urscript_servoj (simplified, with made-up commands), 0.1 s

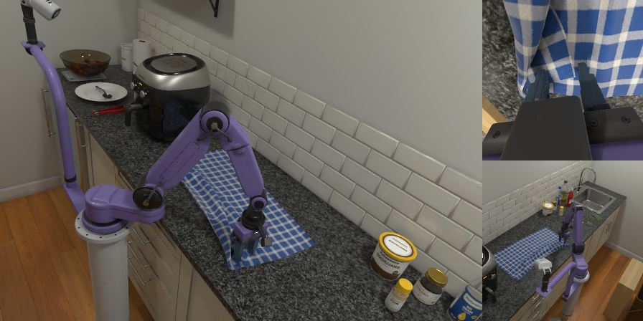R joints 45 -6 26 127 -2 28 -124, 322 -284 18, -2 0 -100, 100 -6 -2, 43. Camera -245 -765 809, 60 60 -53, 77 -62 16
servoj([0.7937, -0.1129, 0.4534, 2.2095, -0.0263, 0.4920, -2.1701])
rq_move(138)

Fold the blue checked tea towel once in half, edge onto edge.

servoj([0.7934, -0.1134, 0.4614, 2.2160, -0.0313, 0.4760, -2.1675])
